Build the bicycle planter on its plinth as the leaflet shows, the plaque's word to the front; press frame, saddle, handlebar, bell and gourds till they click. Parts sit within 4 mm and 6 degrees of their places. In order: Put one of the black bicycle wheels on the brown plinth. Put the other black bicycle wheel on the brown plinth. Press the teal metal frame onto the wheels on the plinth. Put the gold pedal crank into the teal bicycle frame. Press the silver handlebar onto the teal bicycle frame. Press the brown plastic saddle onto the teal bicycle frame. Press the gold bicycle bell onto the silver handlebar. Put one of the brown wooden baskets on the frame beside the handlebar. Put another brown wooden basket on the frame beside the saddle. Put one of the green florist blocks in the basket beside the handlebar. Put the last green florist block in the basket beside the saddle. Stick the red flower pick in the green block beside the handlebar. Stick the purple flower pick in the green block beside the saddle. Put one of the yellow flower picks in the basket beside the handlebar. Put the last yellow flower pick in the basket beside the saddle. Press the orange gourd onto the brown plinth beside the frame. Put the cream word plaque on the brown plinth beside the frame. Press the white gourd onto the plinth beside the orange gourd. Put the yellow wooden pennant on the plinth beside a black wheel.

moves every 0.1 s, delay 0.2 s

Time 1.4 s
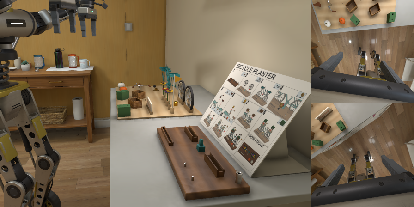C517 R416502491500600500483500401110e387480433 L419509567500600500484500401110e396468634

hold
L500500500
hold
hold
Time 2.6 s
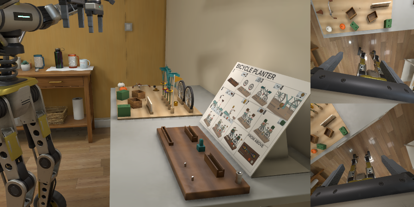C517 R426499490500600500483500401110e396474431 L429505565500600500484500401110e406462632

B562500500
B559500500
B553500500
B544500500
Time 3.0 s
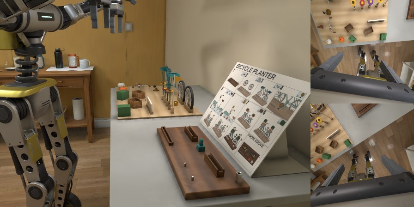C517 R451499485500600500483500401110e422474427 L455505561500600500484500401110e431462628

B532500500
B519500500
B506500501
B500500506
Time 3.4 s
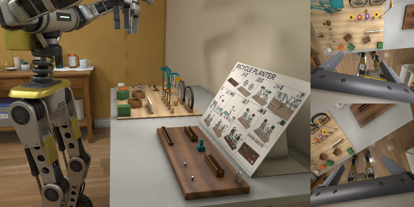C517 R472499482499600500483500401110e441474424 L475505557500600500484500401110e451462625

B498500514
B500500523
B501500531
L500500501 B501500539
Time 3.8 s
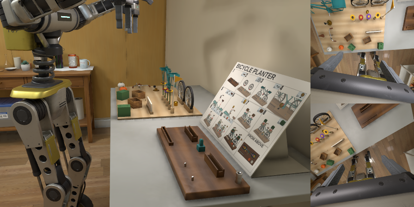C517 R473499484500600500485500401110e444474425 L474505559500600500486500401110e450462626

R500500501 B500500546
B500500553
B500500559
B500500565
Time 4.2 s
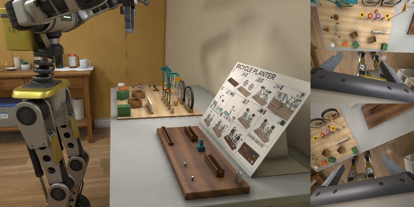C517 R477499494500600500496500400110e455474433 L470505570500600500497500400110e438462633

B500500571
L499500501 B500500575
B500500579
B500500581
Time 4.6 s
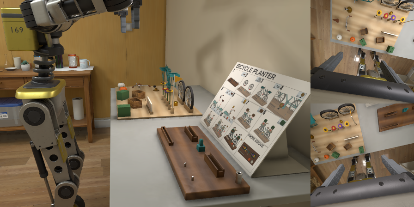C517 R481499516499600500518500402110e471474449 L458505588500600500519500402110e416462642

B500500583
B500500584
B500500585
B500500584
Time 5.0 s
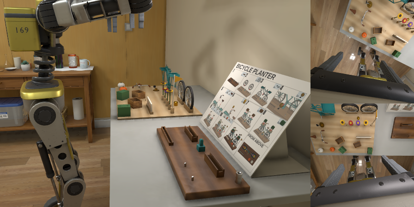C517 R480499541499600500541500409110e486474472 L440505605500600500542500409110e387463648

B500500582
B500500580
B500500577
B500500572
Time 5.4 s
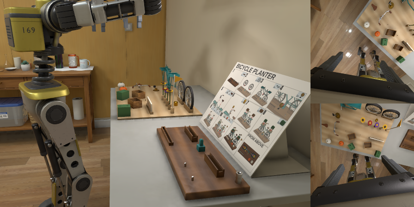C517 R472499565499600500562500422110e496474500 L418505617500600500563500422110e356463646

B500500567
B500500562
B500500557
L501500500 B500500550
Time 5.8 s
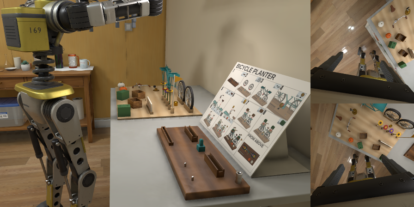C517 R462499583499600500577500437110e498474526 L397505623500600500578500437110e330463637

B500500542
B500500534
B500500526
B500500518
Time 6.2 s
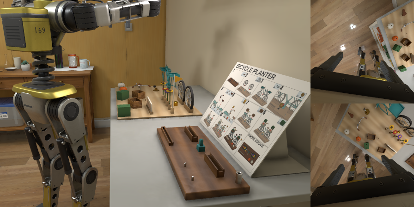C517 R452499594500600500585500448110e496474544 L383505625500600500586500449110e314463629

B500500510
R501500499 L501500500
hold
hold
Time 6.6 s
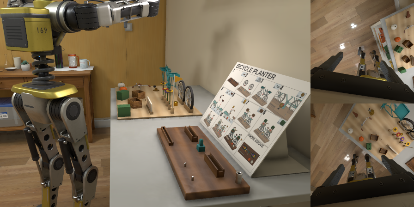C517 R449499597500600500588500452110e495474550 L379505625500600500588500453110e308463625

hold
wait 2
R498501499500500502500
R494502499499501504500
R490503498499501508500
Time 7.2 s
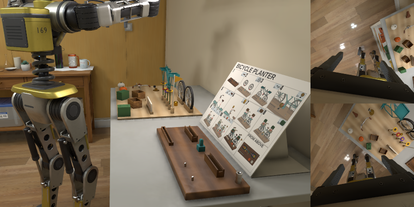C517 R449499597500600500588500452110e495474550 L379505625500600500588500453110e308462625

R486504497498502511500
R482504495497503514500e505507495
R478502493496504517500e506507493
R474500492495505521500e507511492
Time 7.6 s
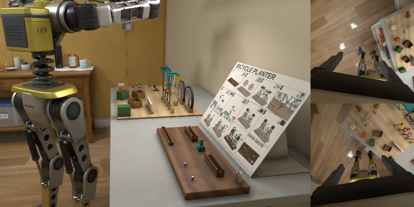C517 R445500596489599499586509450110e496477550 L379505625500600500588500453110e308462625

R471497492494506524500e507514492
R470491494494508525500e506514493
R471484497494511527500e507512490
R472478499493512529500e507511489
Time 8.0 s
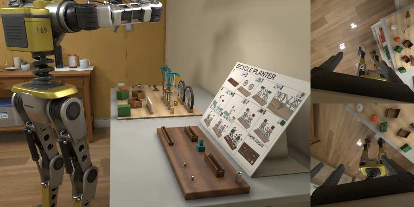C517 R435500593460591494577530443110e498481547 L379505625500600500588500453110e308463625

R475471501491514530500e508512487
R478465504489515532500e508514487
R483459507487517534500e507513486
R490454512485518535500e507512485
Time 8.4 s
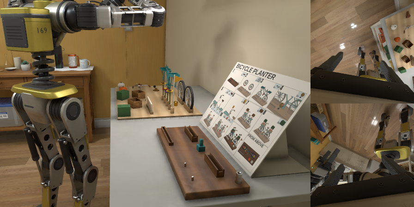C517 R423491593426567497548550428110e501486542 L379505625500600500588500453110e308462625

R500450516482519537500e506513485
R510449521479520538500e507513482
R522449526477520539500e506513482
R534453530475520540500e506513480
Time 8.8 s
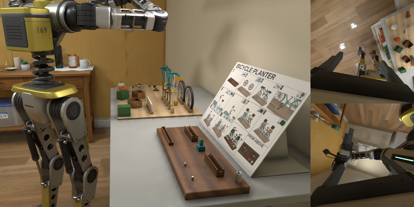C517 R418472598403522510501545411110e504491536 L379505625500600500588500453110e308463625

R546461534473521541500e505513479
R556471537471521541500e505511478
R565483538470520542500e504509479
R572497537469520542500
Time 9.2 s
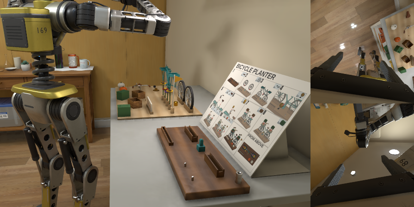C517 R432452610412475540459498409110e506496528 L379505625500600500588500453110e308462625

R577512534467520542500
R578528528467520542500
R576542521467520541500
R573553513467520538500e501503478
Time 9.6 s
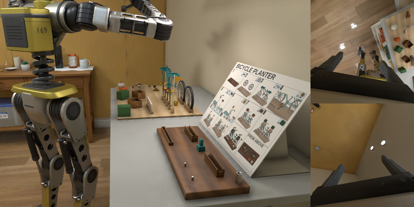C517 R462450625452459578458434438110e508500518 L379505625500600500588500453110e308463625

R573558505468522535500e501501479
R573562495469524531500e500500482
R570564484470525529500e500498482
R562565474471524527500e500496483
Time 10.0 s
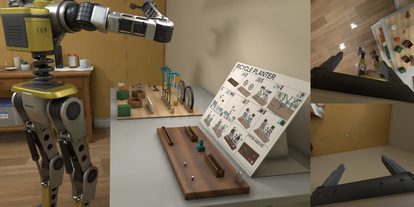C517 R494471630497487599496401487110e508501509 L379505625500600500588500453110e308462625

R552564465471523526500e500496484
R541561458472522525500e499497485
R530556452473520524500e499496485
R521550449474518522500e499495486
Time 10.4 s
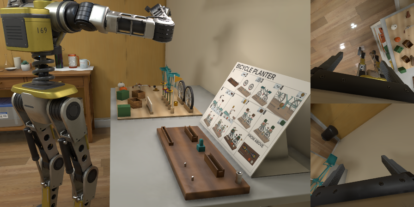C517 R521498620527534590539411522110e508500501 L379505625500600500588500453110e308463625

R514544448476516521500e499495488
R506537448477515519500e498497487
R506529450479513518500
R514521454483513517500
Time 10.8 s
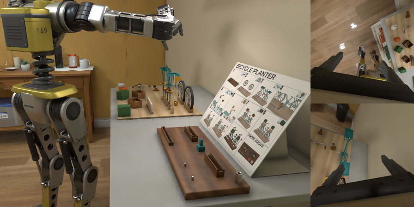C517 R530520598529573562573441534110e508498494 L379505625500600500588500453110e308463625

R519515460488512516500
R518510464491511515500e499500495
R514506468492509514500
R510504472494508513500
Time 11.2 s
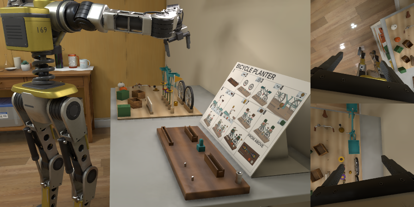C517 R533529580519590539590468531110e507496490 L379505625500600500588500453110e308462625

R508502477496507510500
R505502482496505508500
R503501486497503507500
R502500491498502505500
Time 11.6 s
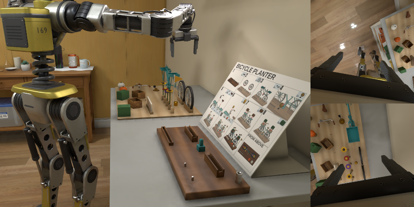C517 R539532566503596528598491519110e506495488 L379505625500600500588500453110e308462625

R501500494499502503500
hold
hold
hold
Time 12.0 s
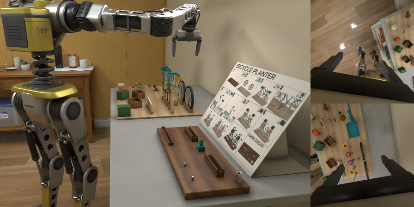C517 R540532562496597526599500516110e506495487 L379505625500600500588500453110e308462625

R500513499500500500460
R500526499500500500460
R499536499500500500460
R499539500500499500480
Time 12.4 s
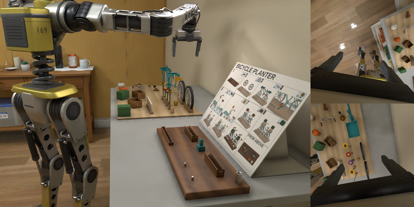C517 R540534561496597526599500515105e506495486 L379505625500600500588500453110e308462625

R499537500
R499530500
R499517500
R500506500
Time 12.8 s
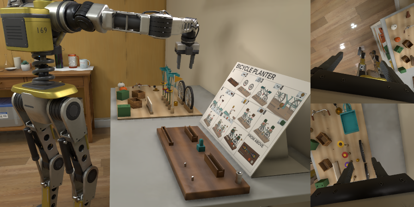C517 R540549561496597525599500516054e505497485 L379505625500600500588500453110e308462625

hold
hold
R500512504501501500481
R499525508
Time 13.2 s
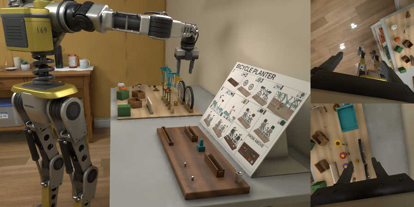C517 R539554561496597525599500516054e505498485 L379505625500600500588500453110e308462625

R498533509
R499532508
R499525506
R499517505
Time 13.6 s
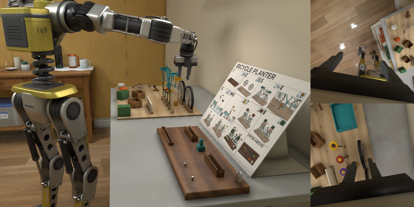C517 R539564564496596526599500515035e505501487 L379505625500600500588500453110e308462625

R500509503
hold
hold
R500499500500500500465
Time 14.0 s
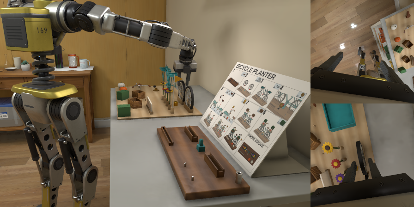C517 R539571566496596526599500515035e505505490 L379505625500600500588500453110e308462625

hold
R500500500
hold
R500499500
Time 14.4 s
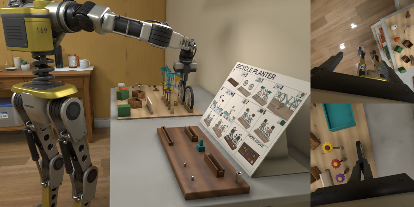C517 R539571566496596526599500515009e505505490 L379505625500600500588500453110e308462625

R500493500
R500484500
R500475500
R500469499
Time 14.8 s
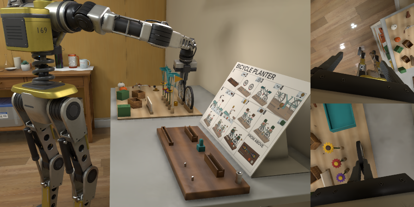C517 R539569566496596526599500515009e505505490 L379505625500600500588500453110e308462625

R500468499
R500472500
R500483500
hold
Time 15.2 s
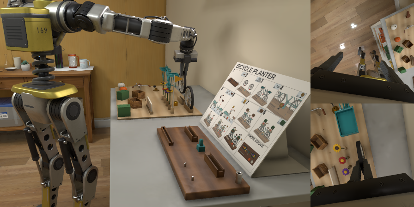C517 R539556565496596526599500515009e506501488 L379505625500600500588500453110e308462625

hold
hold
R501488492
R502476481
R504468470
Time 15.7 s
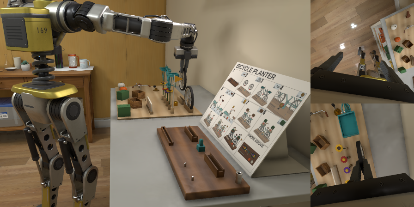C517 R539553566496596526599500515009e506500488 L379505625500600500588500453110e308462625

R505469462
R506474455
R505481451
R505489448
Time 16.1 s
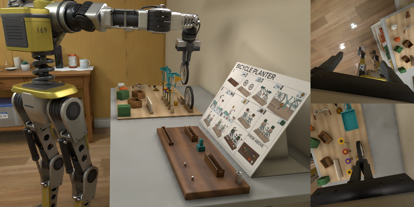C517 R540543556496596526599500515009e503490479 L379505625500600500588500453110e308462625

R505496447
R504502447
R503507447
R501511447
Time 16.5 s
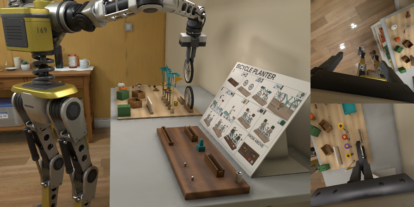C517 R542536532496596527599500515009e495473467 L379505625500600500588500453110e308462625

R500513448
R499514448499499500500
R498515449
R496515449
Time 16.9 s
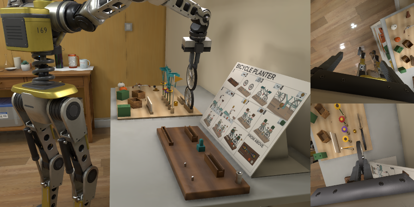C517 R542540513496596527599500515009e486466459 L379505625500600500588500453110e308462625

R495515448
R493515448
R493514449
R492514449
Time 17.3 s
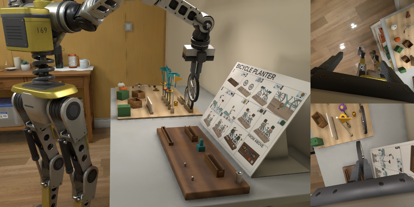C517 R541547488496596526599499516009e480465453 L379505625500600500588500453110e308463625

R491514450
R491514452
R492515457
R494515467
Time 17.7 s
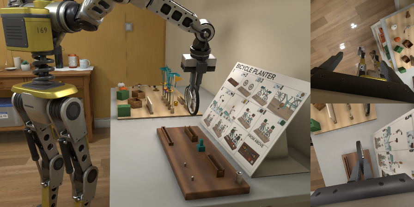C517 R537553466496596526599499516009e474468448 L379505625500600500588500453110e308463625

R496513478
R498508490e503502501
R499503497500500500500e504499502
Re500500500
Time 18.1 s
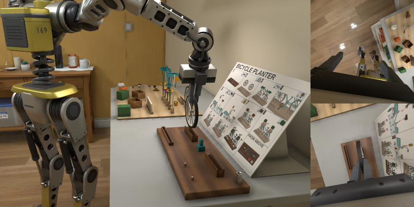C517 R534559452496596526599500516009e472473446 L379505625500600500588500453110e308463625

hold
hold
R501500500
R502501500
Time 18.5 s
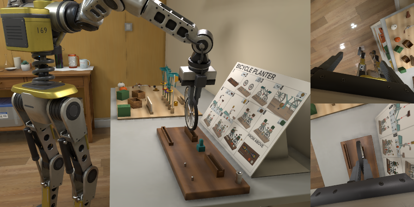C517 R533560451496596526599500516009e472473446 L379505625500600500588500453110e308463625

R503503499500500501500
R503505499
R502506500
R500506500
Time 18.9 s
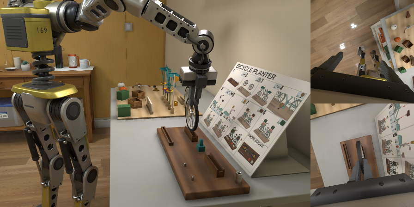C517 R534560451496596526599500516009e473474446 L379505625500600500588500453110e308462625

R499505500
R500505500
R500506500
R500506500
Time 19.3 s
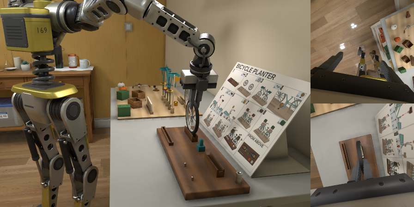C517 R534563450496596526599500516009e474476446 L379505625500600500588500453110e308462625

R500506500
R500506500
R500506500
R500505500
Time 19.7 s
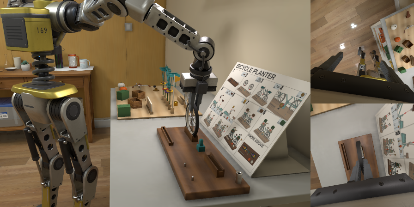C517 R534566450495596526599500516009e475477447 L379505625500600500588500453110e308463625

hold
hold
R500500500
hold
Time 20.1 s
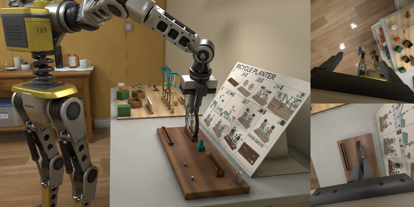C517 R534567450495596526599500516009e476478447 L379505625500600500588500453110e308462625

hold
hold
hold
R500501500500500500525
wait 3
R500496499
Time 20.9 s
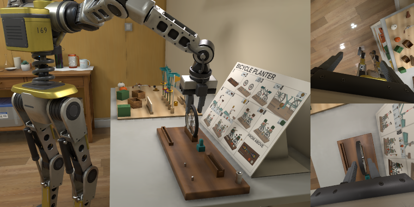C517 R534567450495596526599500516034e476478447 L379505625500600500588500453110e308463625

R500490497
R501482495
R501475494
R501473494
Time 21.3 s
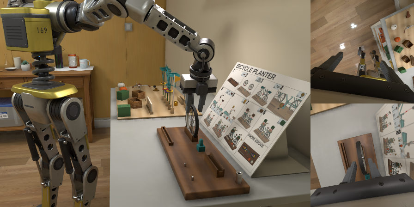C517 R534566450495596526599500516034e475477447 L379505625500600500588500453110e308463625

R500474497
R500480499
hold
hold
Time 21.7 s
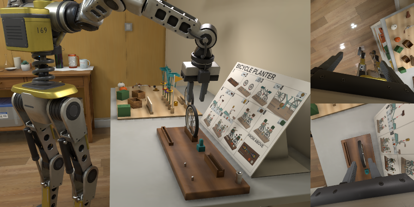C517 R535555448496596526599500516034e472473446 L379505625500600500588500453110e308462625

hold
R500500500
R500499502499500500520
R501498516497500499500
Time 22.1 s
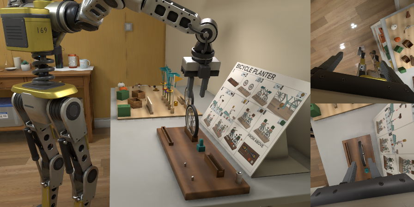C517 R535552448495596526599500516034e472472446 L379505625500600500588500453110e308462625

R503498533495501499500e504482508
R503497546493501499500
R503496552492500499500
R503495553492500498500
